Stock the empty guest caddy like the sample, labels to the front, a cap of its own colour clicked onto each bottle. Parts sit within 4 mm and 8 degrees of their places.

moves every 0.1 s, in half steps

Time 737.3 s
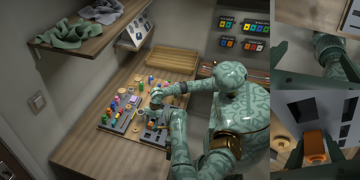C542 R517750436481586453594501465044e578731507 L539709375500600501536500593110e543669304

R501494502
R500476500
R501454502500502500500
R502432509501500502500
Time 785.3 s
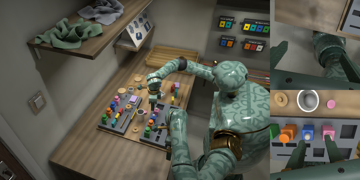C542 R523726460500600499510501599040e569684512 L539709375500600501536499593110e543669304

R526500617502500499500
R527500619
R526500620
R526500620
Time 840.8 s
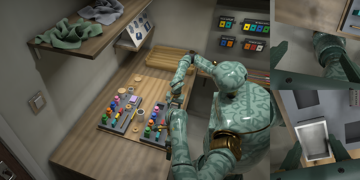C542 R558748472501600500407501535056e591687537 L539709375500600501536500593110e543669304

R502510499
R502508499
R502508499
R500508500
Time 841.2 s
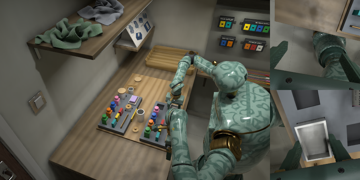C542 R558750472501600500407501535056e591689537 L539709375500600501536500593110e543669304

R501508502
R503508500
R502508499
R502506499
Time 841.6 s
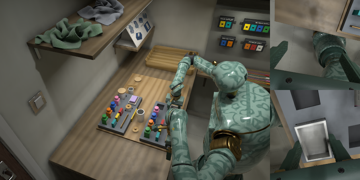C542 R558752472501600500406501535056e591690537 L539709375500600501536500593110e543669304

hold
R500498500
hold
hold
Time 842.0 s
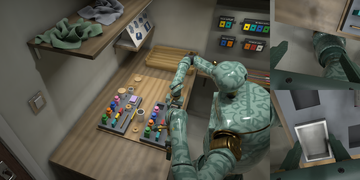C542 R558752472501600500407501535056e591690537 L539709375500600501536500593110e543669304

hold
hold
hold
hold
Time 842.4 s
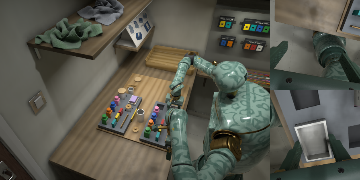C542 R558752472501600500407501535056e591690537 L539709375500600501536500593110e543669304

hold
hold
hold
hold
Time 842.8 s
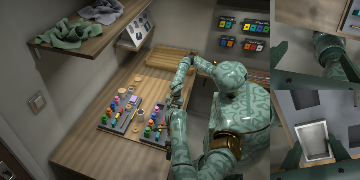C542 R558752472501600500407501535056e591690537 L539709375500600501536500593110e543669304

R502500499500500500510
hold
hold
hold
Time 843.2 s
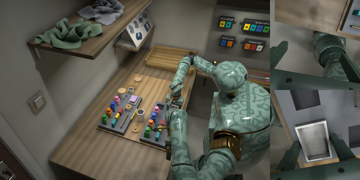C542 R558752472501600500407501535066e590690537 L539709375500600501536500593110e543669304

R500490500
R498472501
R489448499500502500500
R469424494500504500500
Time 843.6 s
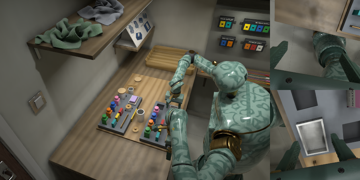C542 R556744472500600499407501536066e590687536 L539709375500600501536500593110e543669304

R446416489500508500500
R421430484500510500500
R403454477500512500500
R391480474503516500500
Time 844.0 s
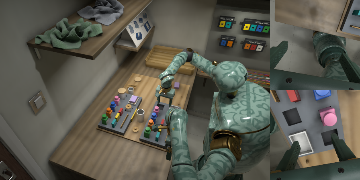C542 R538731468501600499410501544066e582678528 L539709375500600500536500593110e543669304

R383496475501516502500
R383500475501516502500
R387504477501516502503
R396510478502514503500
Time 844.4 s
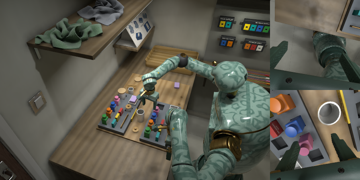C542 R514731462502600500416502554069e570677512 L539709375500600500536500593110e543669304

R414518481501512504500
R440522489501508504500
R465518494
R485510497501502502500
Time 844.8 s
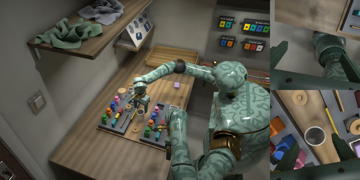C542 R503734460501600500419501558069e563680500 L539709375500600500536500593110e543669304

hold
hold
hold
R500516500498500501500
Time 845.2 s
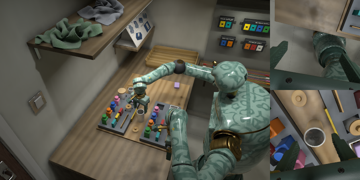C542 R502735460500600500419500559069e563680499 L539709375500600501536500593110e543669304

R500532500
R502540499498500501500
R502538499
R502532499
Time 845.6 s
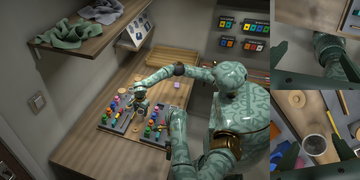C542 R502743460500600499419500559069e563685500 L539709375500600501536500593110e543669304

R503522500
R502512499
R500506500500500500478
hold
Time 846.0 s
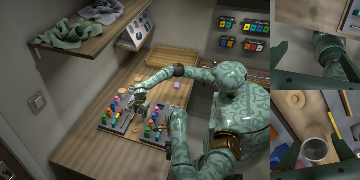C542 R502746459500600499419500559052e563687500 L539709375500600501536500593110e543669304

hold
hold
R504494502
R511476507500500500496
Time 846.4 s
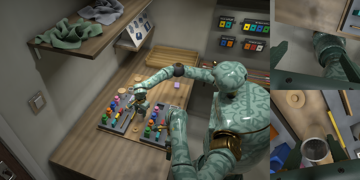C542 R502745460500600499419500559050e563687500 L538709375500600501536500593110e543669304

R521450514
R537418524
R553396535e536440556
R563390544e547440562
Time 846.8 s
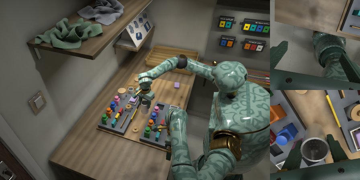C542 R511728466499600499419500558050e568677509 L539709375500600501536499593110e543669304

R571400548
R574432549
R574470549
R571514548
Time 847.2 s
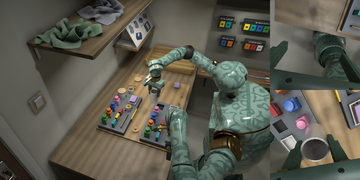C542 R527717476499600499419500558050e580669523 L539709375500600501536499593110e543669304

R565550543
R552574533502500499500
R536580523
R520568512
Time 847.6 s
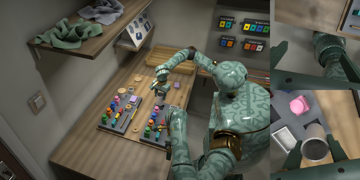C542 R536732483500600500419500559050e588677533 L539709375500600501536499593110e543669304

R508548504
R503522500
hold
hold
R502498499
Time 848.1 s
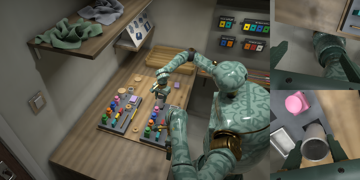C542 R536737483500600500419500559050e588681534 L539709375500600501536500593110e543669304

R500502497
R500506497
R502508499
R502508499
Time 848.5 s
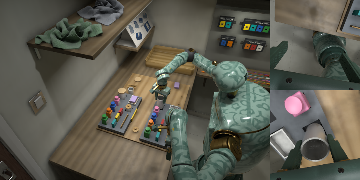C542 R536739483500600500419500559050e588682534 L539709375500600501536500593110e543669304

R502508499
R502508499
R501510502
R501510502
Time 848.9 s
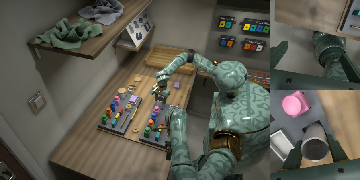C542 R536741483500600500419500559050e588683534 L539709375500600501536500593110e543669304

R502508499
R502508499
R502508499
R500508500
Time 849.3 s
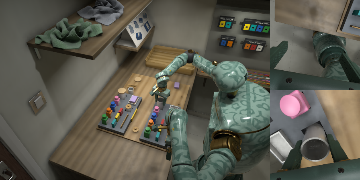C542 R536743483500600500419500559050e588684534 L539709375500600501536500593110e543669304

R500508500
R502508499
R502506499
R502498499
hold
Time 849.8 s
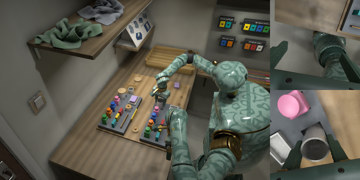C542 R536744483500600500419500559050e588685534 L539709375500600501536500593110e543669304

R500498500
hold
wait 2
R502498499500500500510
hold
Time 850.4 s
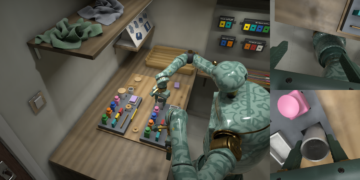C542 R536744483500600500419500559051e588685534 L539709375500600501536500593110e543669304

hold
R501500502
hold
R500488500
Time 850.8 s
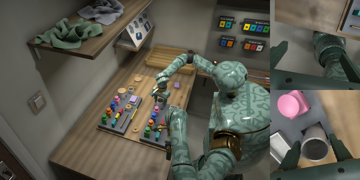C542 R536744483500600500419500559060e588685534 L539709375500600501536500593110e543669304

R499466498
R493440508
R483416521
R468404543
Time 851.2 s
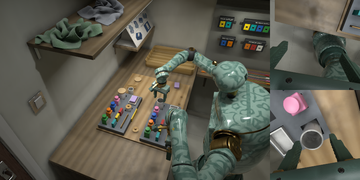C542 R535733485500600500419500558060e588678534 L539709375500600501536500593110e543669304

R453406563
R441428577
R436458586
R432482592502500499500
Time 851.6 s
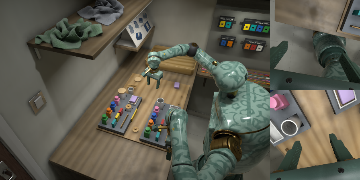C542 R523717500500600499419500558060e588669531 L539709375500600501536500593110e543669304

R429498594
R434514588
R442532579
R456538563
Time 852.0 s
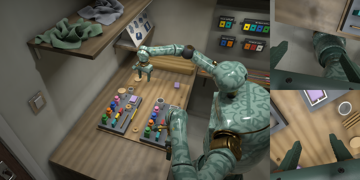C542 R508719519500600499419501558060e580671524 L539709375500600500536500593110e543669304

R469536545503500500500
R483526524
R493512508
R500502503
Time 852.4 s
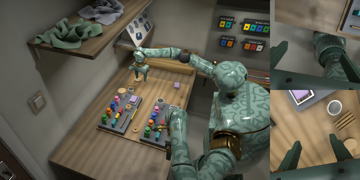C542 R504724525500600499419501558060e576675520 L539709375500600500536500593110e543669304

hold
hold
B502497503
B506491510
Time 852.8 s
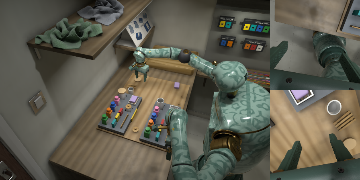C542 R503724525500600500419500558060e575675521 L539709375500600501536499593110e543669304

B511483518
B516477525
B519474529
R500500500 B519474530
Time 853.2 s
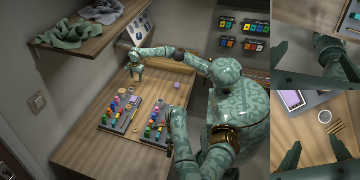C542 R493724526500600500415500553060e565675527 L538709379500600500530500596110e548669308

B516476527
B512482520
B506490510
hold
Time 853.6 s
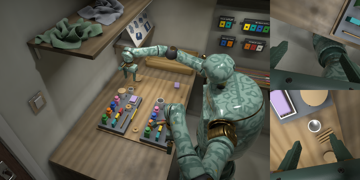C542 R484725527500600500412500547060e556675531 L538709383500600500524500597110e552669312

hold
hold
hold
hold
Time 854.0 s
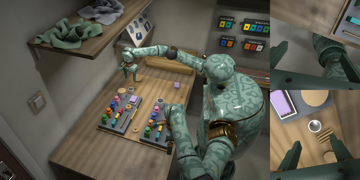C542 R484725526500600500412500547060e556675531 L538709382500600500524500597110e552669312

R502498499500502500500
R502500499500504500500
R500512500500508500500
R500530500500512500500
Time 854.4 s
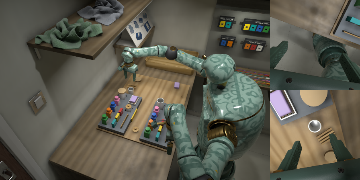C542 R484726526500600500414500550060e556675531 L538709382500600501524500597110e552669312

R502550499500512500500
R502564499500512500500
R500560500501510502500
R500544500501506502500
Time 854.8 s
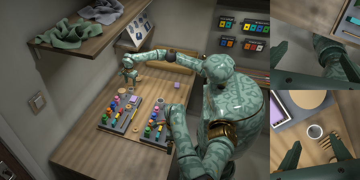C542 R484738526500600500418500558060e556682533 L538709382500600500524500597110e552669312

R502522499
hold
hold
hold
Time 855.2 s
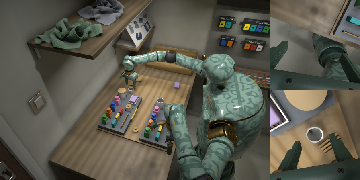C542 R484741526500600500419500558060e556684533 L538709382500600501524500597110e552669312

R500516500498500501500
R501534497
R502546499
R502546499
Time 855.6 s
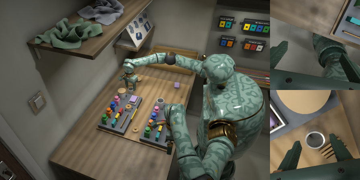C542 R484747526500600500419500558060e556687534 L538709382500600500524500597110e552669312

R502536499
R502524499498500501500
R500514500
R500506500500500500479
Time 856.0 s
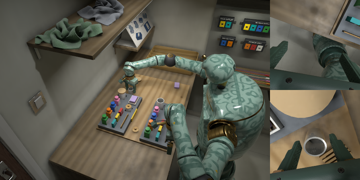C542 R484753526500600499419500559057e556691534 L538709382500600500524500597110e552669312

hold
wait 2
R502496499500500500496
R502476499
R503452498
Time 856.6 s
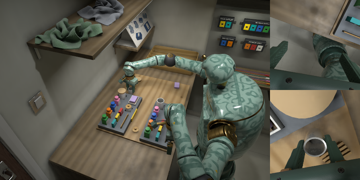C542 R484752526500600499419500559041e556690534 L538709382500600500524500597110e552669312

R512422488
R526402473
R545394450
R561400431
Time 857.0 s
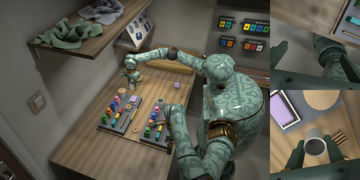C542 R489733520499600500419500558041e560678538 L538709382500600500524500597110e552669312

R574426417
R580456408
R583480404
R583494404
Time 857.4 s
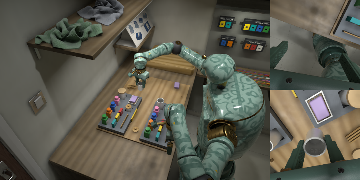C542 R505722501499600500419500558041e565671542 L538709382500600501524500597110e552669312

R584498403497502499500
R584498403
R584498403
R584500403
